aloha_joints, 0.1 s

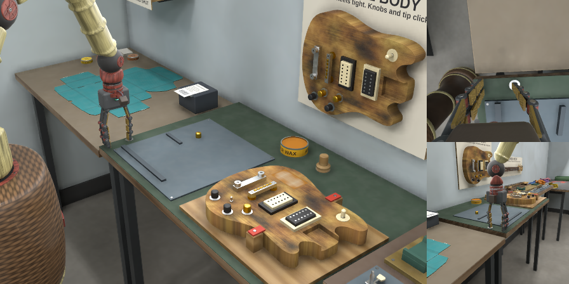R joints -40 40 19 94 1 28 -60, 474 377 842, -2 0 -100, 99 14 -2, 70. Torso joints 290. Base. Camera 60 -1233 1695, 38 79 -47, 90 -44 -2
[-0.699, 0.702, 0.328, 1.641, 0.025, 0.486, -1.039, 0.53, 0.290, 0.000, 0.000, 0.000]

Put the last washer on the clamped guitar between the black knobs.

[-0.705, 0.695, 0.337, 1.656, 0.040, 0.480, -1.048, 0.53, 0.290, 0.000, 0.000, 0.000]
